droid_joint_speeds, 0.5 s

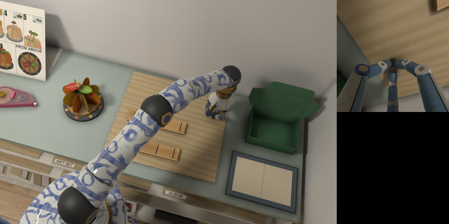R joints 24 63 -20 47 20 72 -78, 599 -328 37, 1 2 -100, 79 62 2, 10, tips 0 -12 146, 11 7 147, -12 7 146. Torso joints 473. Base. Camera -142 -243 1145, 53 8 -85, 25 -97 7

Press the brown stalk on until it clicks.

[-0.01, -0.09, 0.00, -0.02, -0.02, 0.10, 0.02, 1.00, 0.000, 0.002, -0.001, -0.003, -0.001, -0.001, 0.000, 0.000, 0.000, 0.000, 0.000, 0.000, 0.000]
